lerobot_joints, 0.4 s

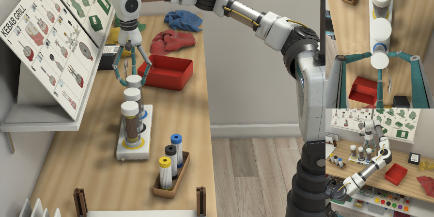R joints 118 35 -99 70 -75 99 -118, 635 -173 185, 0 0 -100, 89 -45 0, 58, tips 0 -36 198, 31 18 200, -30 18 200. Torso joints 268. Base. Camera 401 1331 1042, 8 -84 -54, -100 -6 -5
{"j1.pos": 117.9, "j2.pos": 35.2, "j3.pos": -99.2, "j4.pos": 70.3, "j5.pos": -74.7, "j6.pos": 99.1, "j7.pos": -118.5, "grip.pos": 33, "thumb_x.pos": 0.0, "thumb_y.pos": -35.7, "thumb_z.pos": 198.2, "index_x.pos": 31.1, "index_y.pos": 17.6, "index_z.pos": 199.7, "middle_x.pos": -30.3, "middle_y.pos": 18.2, "middle_z.pos": 199.6, "t1.pos": 268.3, "forward.pos": 0.0, "left.pos": 0.0, "turn_left.pos": 0.0}

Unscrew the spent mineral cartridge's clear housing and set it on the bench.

{"j1.pos": 119.4, "j2.pos": 35.1, "j3.pos": -102.6, "j4.pos": 70.6, "j5.pos": -72.6, "j6.pos": 97.2, "j7.pos": -62.7, "grip.pos": 34, "thumb_x.pos": 0.0, "thumb_y.pos": -35.9, "thumb_z.pos": 198.8, "index_x.pos": 31.1, "index_y.pos": 17.6, "index_z.pos": 199.8, "middle_x.pos": -31.8, "middle_y.pos": 18.8, "middle_z.pos": 199.6, "t1.pos": 270.6, "forward.pos": 0.0, "left.pos": 0.0, "turn_left.pos": 0.0}
